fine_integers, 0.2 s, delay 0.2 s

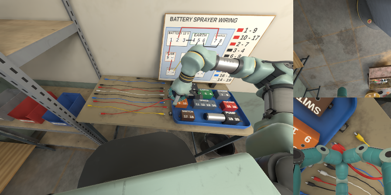R 392 -219 107, -5 11 -99, 6 99 11, 3, tips 0 -9 132, 9 4 133, -9 5 133. L 220 382 326, 0 0 -100, 0 -100 0, 142, tips 0 82 147, 71 -41 147, -71 -41 147. Base. Head -10 50. Camera 100 -14 530, 63 -11 -77, -17 -99 0
39207,-21927,10746,-946,-30861,-1740,305,0,-883,13157,861,436,13286,-889,477,13279,21950,38224,32596,31416,1,-32,14210,0,8198,14658,7107,-4105,14654,-7107,-4105,14654,0,0,0,-1732,8743

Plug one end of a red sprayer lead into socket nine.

43385,-27548,9827,-19,-30324,-8345,0,0,-706,13051,129,47,12850,-258,83,12844,21965,38275,32585,31419,5,-45,14210,0,8202,14656,7109,-4106,14652,-7108,-4106,14653,11,-8,-3,-1732,8741
